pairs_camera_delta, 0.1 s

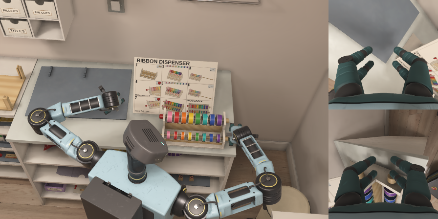R 343 124 1827, 2 6 100, -6 100 -6, 30, tips 19 -23 131, 19 23 132, -19 23 131, -19 -22 131. L -255 -27 1839, -10 7 99, 80 -59 12, 44, tips 19 30 131, 19 -31 131, -19 -30 131, -19 30 131. Base. Camera 1544, 2 -63 -77

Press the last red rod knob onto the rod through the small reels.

R: position x=-1 y=+0 z=+0 rotation rx=+0.0 ry=+0.0 rz=+0.2 grip=-1 thumb thumb_x=+0 thumb_y=+0 thumb_z=+0 index index_x=+0 index_y=+0 index_z=+0 middle middle_x=+0 middle_y=+0 middle_z=+0 ring ring_x=+0 ring_y=+0 ring_z=+0 | L: position x=-75 y=-17 z=+13 rotation rx=+4.3 ry=+0.8 rz=+11.4 grip=-1 thumb thumb_x=+0 thumb_y=-1 thumb_z=+0 index index_x=+0 index_y=+1 index_z=+0 middle middle_x=+0 middle_y=+1 middle_z=+0 ring ring_x=+0 ring_y=-1 ring_z=+0 | base forward=+0 left=+0 turn_left=+0.0
